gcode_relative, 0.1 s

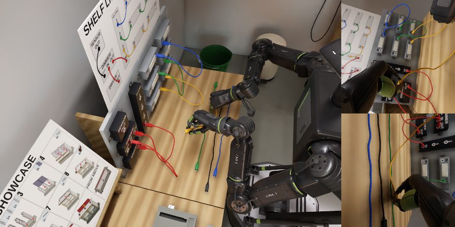R 436 -156 32, 32 -50 -81, 79 61 -6, 1, tips 19 36 124, 17 58 126, 7 45 63, -10 43 56, -22 42 51. L 492 115 191, 62 26 -74, -66 69 -30, 0, tips 13 -36 124, 16 -57 126, 7 -45 62, -10 -43 55, -22 -42 51. Base. Camera 365 675 1066, 20 -56 -80, -96 -28 -5

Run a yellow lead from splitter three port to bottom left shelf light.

T1 G91 G1 X7.5 Y12.0 Z5.7 A0.6 B-0.6 C3.7 S0.0
T1 M100 (thumb) 0.1 3.5 -1.5
T1 M100 (index) 0.4 -3.1 -1.6
T1 M100 (little) 0.6 -1.1 0.0
T2 G91 G1 X0.2 Y3.1 Z4.4 A-0.2 B-0.3 C-3.5 S0.4
